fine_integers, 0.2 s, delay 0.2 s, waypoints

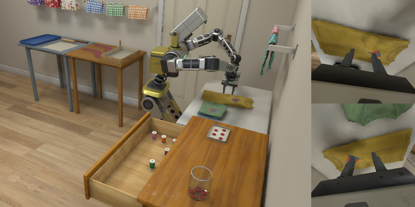R 456 11 861, 1 24 -97, -100 5 0, 50. L 462 137 862, -1 -25 -97, 100 -5 0, 50. Base. Camera 452 -1804 1644, -25 85 -46, 95 31 5
45616,1060,86104,-20394,21372,2468,4965,46165,13699,86201,21381,20401,-2640,5022,0,0,0

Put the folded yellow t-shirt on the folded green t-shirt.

45296,4564,86112,-20878,20945,2528,4965,44858,17147,86168,20634,21164,-2456,5022,118,-2,-665
